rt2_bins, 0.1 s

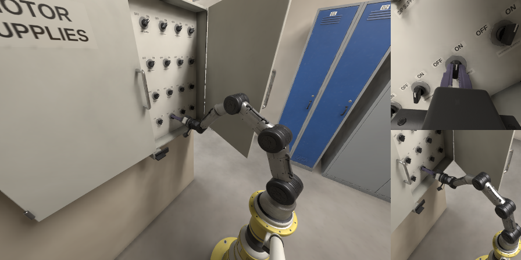R 690 -110 1055, 100 0 0, 0 -75 -67, 10. Camera 57 430 1431, 55 -67 -51, -77 -63 0

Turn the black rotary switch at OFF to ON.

0 128 128 128 130 129 128 255
